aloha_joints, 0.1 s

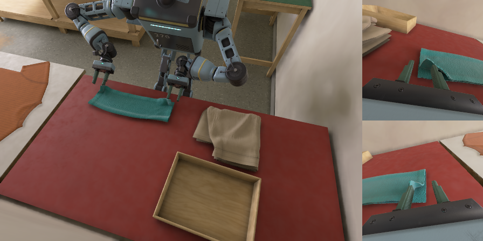R joints 93 80 -94 141 -16 -60 95, 494 -306 47, 94 5 -33, 7 -100 3, 47. L joints 109 35 -112 139 -9 -105 106, 480 130 44, 95 0 -30, 0 -100 0, 45. Torso joints 324. Base. Camera 1073 349 833, -50 -15 -85, -28 96 0
[1.895, 0.616, -1.957, 2.430, -0.164, -1.829, 1.842, 0.41, 1.630, 1.388, -1.634, 2.470, -0.275, -1.045, 1.664, 0.43, 0.324, 0.000, 0.000, 0.000]

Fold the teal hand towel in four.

[1.949, 0.675, -1.880, 2.475, 0.027, -1.774, 1.811, 0.43, 1.711, 1.496, -1.603, 2.441, -0.057, -0.781, 1.483, 0.43, 0.324, 0.000, 0.000, 0.000]
